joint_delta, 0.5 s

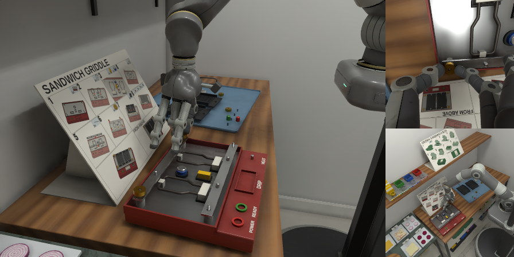R joints -27 42 -3 94 -11 51 -69, 594 250 945, 0 0 -100, 19 98 0, 18, tips 0 -22 175, 30 105 171, 0 19 178, -30 103 173. Torso joints 830. Base. Camera 403 980 1301, 20 -89 -42, -97 -23 3

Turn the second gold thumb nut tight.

R476500466502531502630510t500494500i500503499m500506500r500503499 B500500500
